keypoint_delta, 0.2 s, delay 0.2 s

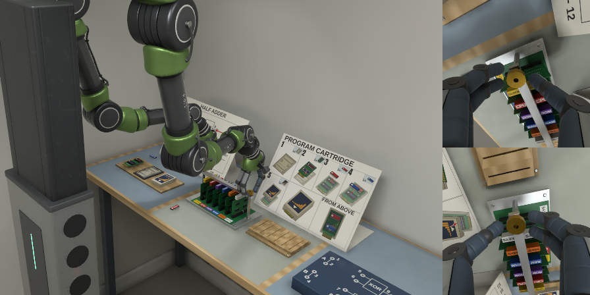R 145 824 1482, -2 100 -1, -78 -2 -62, 32, tips 0 -25 145, 12 24 146, -12 24 146. L -27 823 1658, -2 100 -1, 96 2 28, 32, tips 0 25 146, 12 -24 147, -12 -24 147. Base. Camera 1754, 2 41 91, 100 -5 0

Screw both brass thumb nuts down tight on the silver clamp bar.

R501500500492499505512500498t500500500i500500500m500500500 L500500499504499513503500490t500500500i500499500m500500500 B500500500
